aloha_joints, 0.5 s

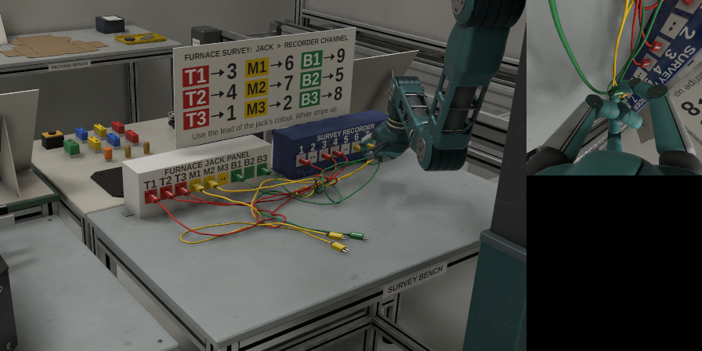R joints 27 13 96 1 -104 -13, 520 -199 85, 69 -18 -70, 68 -17 71, 25, tips 0 29 107, 14 8 150, -15 9 151. Torso joints 783. Base. Camera -703 1017 730, 76 -53 -39, -56 -82 3
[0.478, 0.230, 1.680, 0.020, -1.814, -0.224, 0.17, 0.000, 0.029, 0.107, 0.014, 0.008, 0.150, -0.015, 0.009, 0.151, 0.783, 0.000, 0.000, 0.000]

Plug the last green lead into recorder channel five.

[0.510, 0.495, 1.179, 0.029, -1.611, -0.525, 0.07, 0.000, 0.029, 0.107, -0.001, -0.001, 0.142, 0.000, 0.000, 0.142, 0.783, 0.000, 0.000, 0.000]
